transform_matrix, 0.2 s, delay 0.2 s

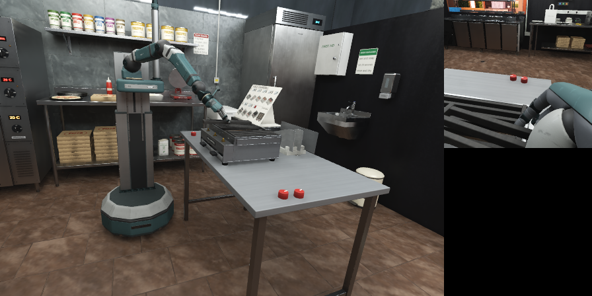R 730 436 986, 10 61 -78, 99 -16 -1, 27, tips 13 18 124, 14 75 125, 6 45 63. Base. Camera 1880 -66 1205, -88 37 -29, 37 93 6
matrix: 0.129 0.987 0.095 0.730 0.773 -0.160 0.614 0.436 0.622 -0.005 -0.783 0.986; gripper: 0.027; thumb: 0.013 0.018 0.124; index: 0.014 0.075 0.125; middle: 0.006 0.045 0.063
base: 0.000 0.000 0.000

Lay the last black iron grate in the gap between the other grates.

matrix: 0.129 0.987 0.099 0.729 0.773 -0.162 0.614 0.435 0.621 -0.002 -0.783 0.989; gripper: 0.012; thumb: 0.017 0.048 0.116; index: 0.019 0.045 0.116
base: 0.055 0.004 0.141
